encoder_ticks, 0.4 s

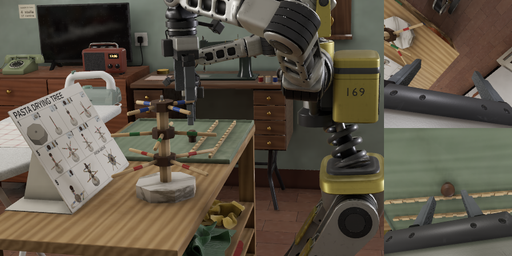R joints 95 64 -104 82 -87 80 9, 476 -415 886, 0 0 -100, 14 -99 0, 55. L joints 6 117 21 115 -53 100 -122, 299 345 1135, 0 0 -100, -42 91 0, 110. Torso joints 381. Base. Camera -48 1684 1391, 24 -94 -24, -97 -23 -4
3125,2772,859,2976,1062,2960,2154,55,2113,3382,2292,3359,1445,3191,657,110,381,0,0,2048

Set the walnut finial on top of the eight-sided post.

3062,2756,850,2953,1055,2894,2148,55,2114,3382,2292,3359,1445,3191,657,110,382,0,0,2048
